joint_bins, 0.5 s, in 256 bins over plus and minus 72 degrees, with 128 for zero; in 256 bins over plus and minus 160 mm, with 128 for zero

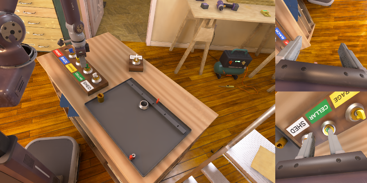R joints 32 35 38 104 11 2 35, 316 -349 932, 1 1 -100, 98 20 1, 36. L joints -24 8 30 112 0 30 24, 346 59 1100, 0 0 -100, 0 100 0, 94. Torso joints 859. Base. Camera -445 -523 1555, 64 -13 -76, -12 -99 7

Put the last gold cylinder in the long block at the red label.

168 107 159 119 123 127 115 124 128 128 128 128 128 128 128 255 128 128 128 128
